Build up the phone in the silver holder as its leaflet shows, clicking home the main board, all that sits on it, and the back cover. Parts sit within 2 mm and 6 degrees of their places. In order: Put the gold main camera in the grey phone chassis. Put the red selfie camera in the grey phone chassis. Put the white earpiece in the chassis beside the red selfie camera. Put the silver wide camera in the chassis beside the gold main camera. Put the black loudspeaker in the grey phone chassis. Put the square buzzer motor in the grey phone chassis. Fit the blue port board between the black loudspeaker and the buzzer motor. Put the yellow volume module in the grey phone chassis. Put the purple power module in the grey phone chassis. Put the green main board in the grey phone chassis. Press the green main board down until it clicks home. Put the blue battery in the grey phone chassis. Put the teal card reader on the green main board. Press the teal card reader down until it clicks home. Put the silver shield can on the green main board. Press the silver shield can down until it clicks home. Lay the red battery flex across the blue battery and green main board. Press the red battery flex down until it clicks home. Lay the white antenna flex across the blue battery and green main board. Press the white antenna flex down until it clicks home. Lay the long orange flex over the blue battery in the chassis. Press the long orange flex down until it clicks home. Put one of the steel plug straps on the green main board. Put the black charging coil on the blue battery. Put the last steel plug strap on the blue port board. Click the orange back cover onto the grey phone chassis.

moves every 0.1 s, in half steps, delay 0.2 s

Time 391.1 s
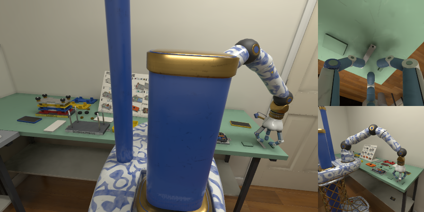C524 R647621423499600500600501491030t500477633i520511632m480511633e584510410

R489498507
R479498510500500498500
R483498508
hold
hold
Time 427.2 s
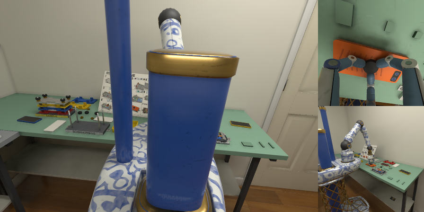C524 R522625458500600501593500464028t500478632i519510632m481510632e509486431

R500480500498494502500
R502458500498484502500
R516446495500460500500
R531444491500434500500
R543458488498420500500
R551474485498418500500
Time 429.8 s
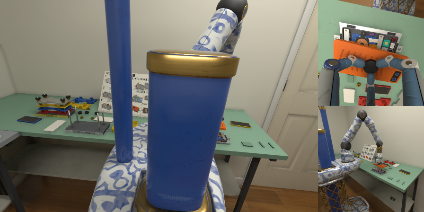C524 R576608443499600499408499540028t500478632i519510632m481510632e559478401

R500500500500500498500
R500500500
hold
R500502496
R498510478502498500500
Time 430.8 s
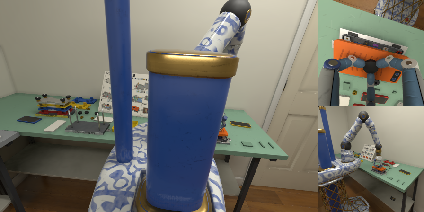C524 R578616437500600500406500534028t500478632i519510632m481510632e563481402

hold
hold
R500500500t500506496m509494494
R500502500
R500504500
R500504500
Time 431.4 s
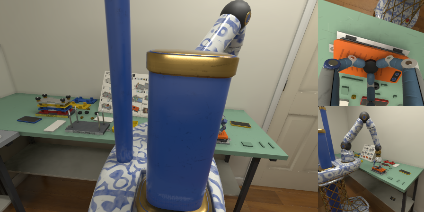C524 R578618436500600500406500534028t500478632i519510632m481510632e563482403

R500504500
R500504500
R500506500
R500506500
R500504500
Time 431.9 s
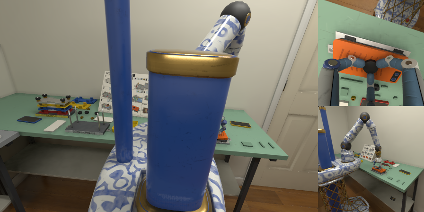C524 R578619436500600499406500534028t500477632i519510631m481510632e564483404

hold
R500500500
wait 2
R500502500
R500506500
R500508500
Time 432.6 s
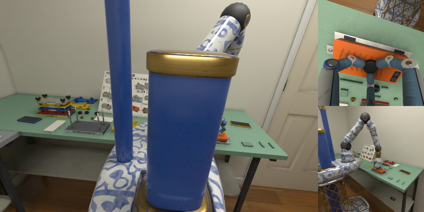C524 R578620436500600500406500534028t500477632i519510631m481510632e564483405

R500510500
R500514500
R500516500
R500518500m510496496
R500522500
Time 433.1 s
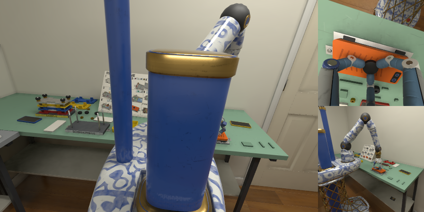C524 R578621436500600500406500534029t500477631i519510630m480510630e564484405

R500524500
R500526500
R502500502500500500500
hold
hold
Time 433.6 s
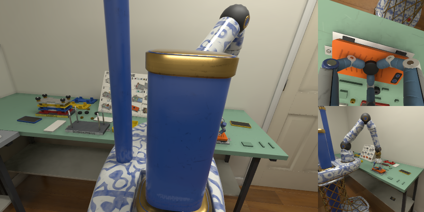C524 R578622436501600500406500534029t500477630i519511629m480510629e565485406

hold
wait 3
R500498502
R500494502
Ri489494494m510495494
hold
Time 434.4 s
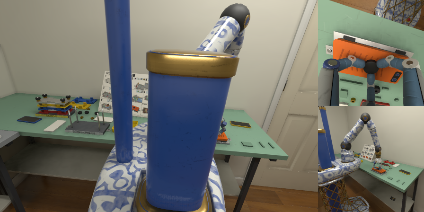C524 R578621436500600500406500534028t500477631i520511631m481510631e564484405

hold
Rt500503498i494497497m505497497
Rt500501500i499500500m501500500
Rt500499500i501500500m499501500
Rt500498500i501501500m499501500
R500498500t500497500i502501500m498501500
Rt500497500m497501500
Rt500495500i504503500m495503500
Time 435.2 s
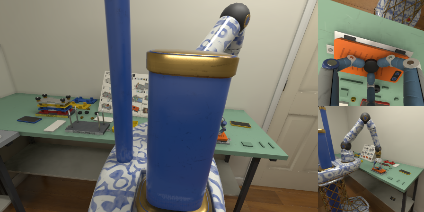C524 R578621436500600500406500534032t500476632i522511632m480511632e564484405

Rm495503500
Rt500497500
Rt500499501
hold
hold
R500482500
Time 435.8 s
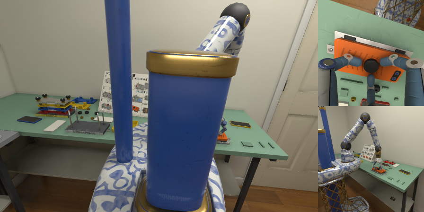C524 R578621436500600500406500534044t500470632i526514632m474514632e564484405

R500458500
R502434500
R502420500
R502410500
R502408500
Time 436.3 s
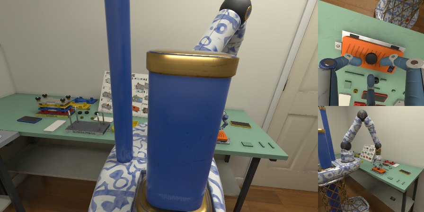C524 R578610436501600500406501534044t500470633i526515632m474514632e561479399

R502414500
R500426500
R500442500498500502500
R502456500
R502476502
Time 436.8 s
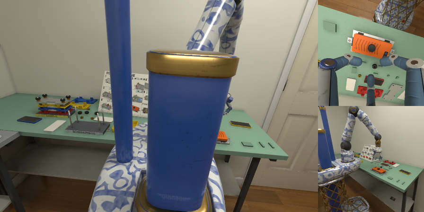C524 R578588436500600500406500534044t500470633i526515632m474514632e548468387

hold
R500500500
hold
hold
hold
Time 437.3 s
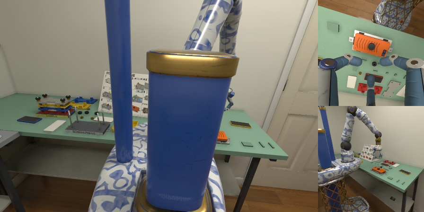C524 R578584436500600500406500534044t500470633i526515632m474514632e545467385

hold
hold
hold
hold
hold
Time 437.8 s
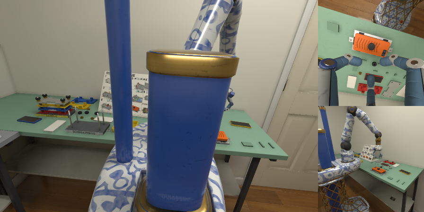C524 R578584436500600500406500534044t500470633i526515632m474514632e545467385

done
